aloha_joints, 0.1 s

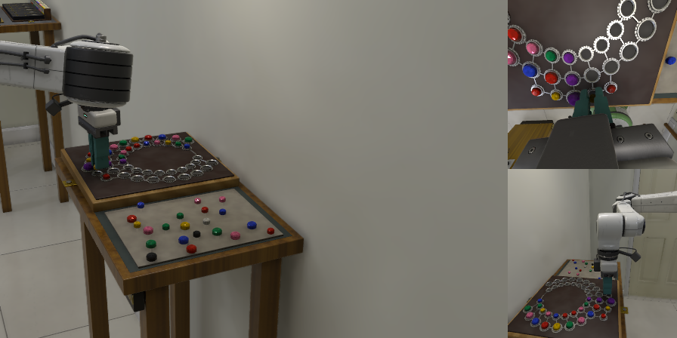R joints 60 90 -105 141 79 -81 87, 695 3 52, 0 0 -100, -9 -100 0, 12. Torso joints 499. Base. Camera 108 -1163 600, 61 69 -40, 76 -65 4
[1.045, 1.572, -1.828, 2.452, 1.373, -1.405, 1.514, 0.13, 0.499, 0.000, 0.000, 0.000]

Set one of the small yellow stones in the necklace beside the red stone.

[1.044, 1.563, -1.840, 2.448, 1.359, -1.403, 1.514, 0.00, 0.499, 0.000, 0.000, 0.000]
